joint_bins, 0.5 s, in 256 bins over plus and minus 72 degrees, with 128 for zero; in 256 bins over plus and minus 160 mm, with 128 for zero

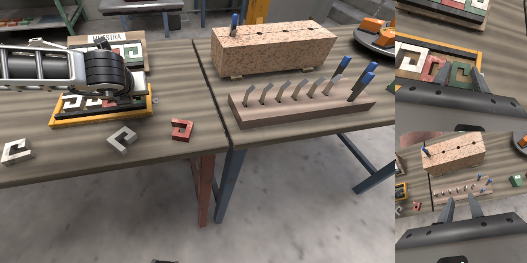R joints 89 59 -42 104 -96 105 25, 471 -298 311, 55 15 -82, 26 -97 0, 33. L joints 93 48 -107 113 -138 73 93, 530 222 38, 64 18 -75, 26 -96 0, 49. Torso joints 359. Base. Camera 117 6 378, 64 5 -76, 7 -100 0

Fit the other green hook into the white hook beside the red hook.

128 128 128 128 128 128 128 77 139 136 131 124 143 127 114 163 129 128 128 128
